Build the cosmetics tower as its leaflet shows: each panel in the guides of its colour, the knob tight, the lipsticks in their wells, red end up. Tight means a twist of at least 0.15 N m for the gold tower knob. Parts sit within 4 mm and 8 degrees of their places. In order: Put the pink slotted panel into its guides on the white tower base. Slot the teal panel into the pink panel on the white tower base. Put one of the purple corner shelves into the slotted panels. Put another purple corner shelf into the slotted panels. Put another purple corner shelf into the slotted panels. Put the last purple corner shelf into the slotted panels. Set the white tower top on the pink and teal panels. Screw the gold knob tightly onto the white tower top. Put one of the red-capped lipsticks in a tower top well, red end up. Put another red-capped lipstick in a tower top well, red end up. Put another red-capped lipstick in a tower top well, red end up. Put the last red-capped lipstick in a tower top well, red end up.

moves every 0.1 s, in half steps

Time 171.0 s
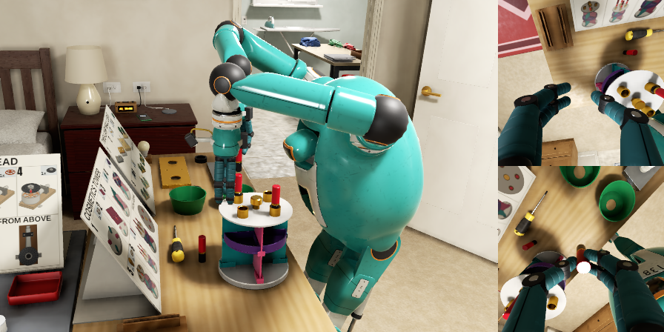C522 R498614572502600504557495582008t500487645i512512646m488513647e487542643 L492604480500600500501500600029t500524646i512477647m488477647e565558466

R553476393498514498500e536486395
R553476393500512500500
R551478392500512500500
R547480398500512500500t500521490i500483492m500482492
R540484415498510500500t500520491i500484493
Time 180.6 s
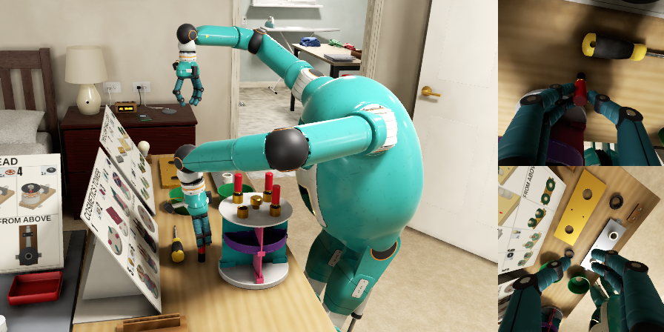C522 R449605672500600500569500572030t500476645i512523646m488523647e510555716 L475663531515599503472501596013t500517645i512484646m488489647e523580486

Lt500478491i500516495m500513494
L500498500t500478490i500517494m500515494
L500484500i500518492
L500466500i500520492
L500436500i500520491m500514493
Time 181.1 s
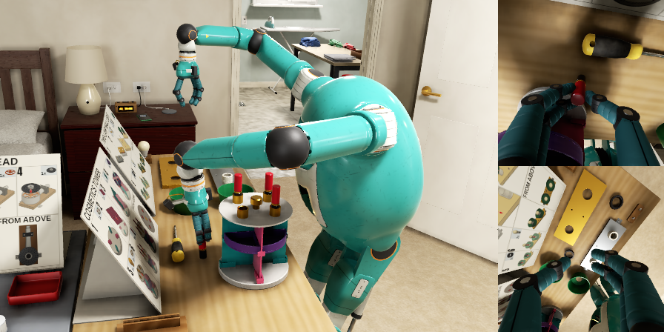C522 R449605672500600500569500572030t500476645i512523646m488523647e510555716 L475659531514599503472501596007t500512645i512484647m488491646e523579485

L502412500
L500396500t500480490i500521491e513444499
L500392500
L500392500
L502394498m500513494
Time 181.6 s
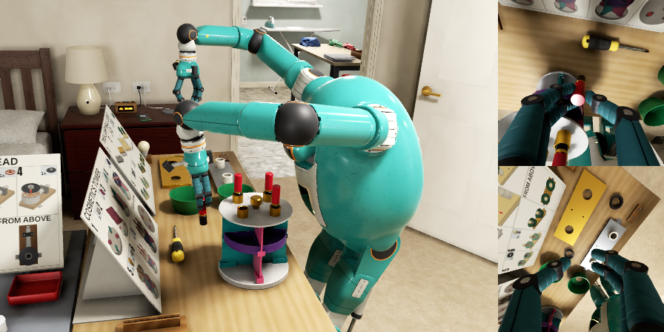C522 R449605672500600500569500572030t500476645i512523646m488523647e510555716 L475632531514599504472501596007t500512645i512484647m488491645e527565485

L510404494498498500500
L520418486498494500500
L545438465498488498500
L568452445498482498500
L582460434496478499500t500479489i500523490m500514494e588476448
